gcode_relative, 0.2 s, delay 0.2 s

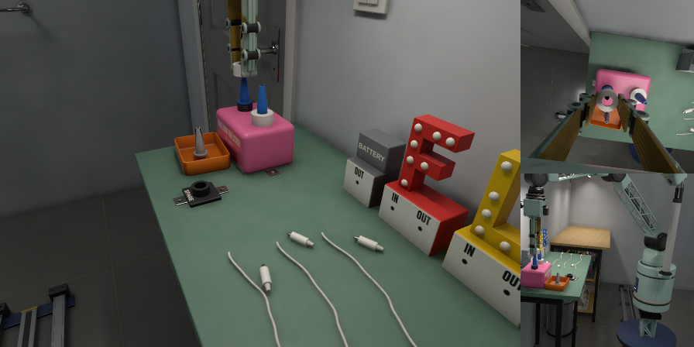R 753 618 201, 0 0 -100, 1 -100 0, 44. Camera 469 -69 369, 36 78 -51, 90 -43 -1

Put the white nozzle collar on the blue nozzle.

G91 G1 X-0.3 Y-0.2 Z-17.2 A0.0 B0.0 C0.0 S36.3
